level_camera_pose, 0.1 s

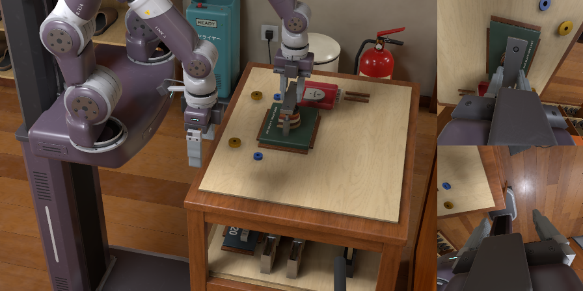R -45 968 1284, -1 100 0, -25 0 -97, 94. L 182 1042 1608, -1 100 -1, -97 -1 26, 32. Base. Camera 1162, -1 60 80, 100 1 0
R489742571499600500475500403094 L546760652499600499403499526032 B500500500

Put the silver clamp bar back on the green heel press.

L546761652499600499403499526021
